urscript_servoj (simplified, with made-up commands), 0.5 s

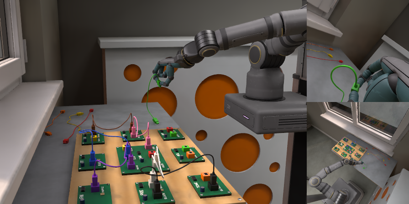R joints -103 63 -89 122 14 36 82, 463 63 946, 34 -19 -92, 44 -83 33, 3, tips 15 27 90, 16 49 92, 6 38 53. Torso joints 510. Base. Camera 660 1149 1133, -16 -96 -22, -99 16 -1
servoj([-1.7895, 1.1073, -1.5519, 2.1366, 0.2428, 0.6215, 1.4231])
rq_move(245)
set_thumb([0.015, 0.027, 0.090])
set_index([0.016, 0.049, 0.092])
set_middle([0.006, 0.038, 0.053])
set_torso([0.510])
set_base([0.000, 0.000, 0.0000])

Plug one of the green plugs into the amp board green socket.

servoj([-1.8569, 1.2888, -1.5306, 1.8846, 0.4370, 0.9658, 1.8994])
rq_move(254)
set_thumb([0.015, 0.031, 0.089])
set_index([0.016, 0.044, 0.090])
